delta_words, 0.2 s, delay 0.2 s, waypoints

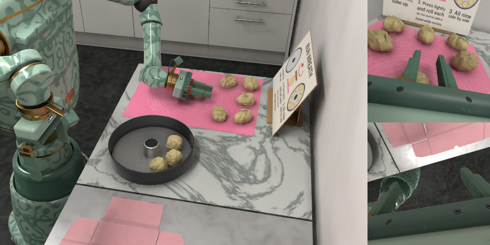R -288 657 677, 0 100 0, -26 0 -97, 110. L 88 923 1277, 96 21 -16, -17 0 -99, 30. Base. Camera 964, 0 64 77, 100 0 0

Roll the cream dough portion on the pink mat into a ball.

R left 1 tipaway 0 L left 70 up 10 away 30 tipaway 0 close 1 B500500499
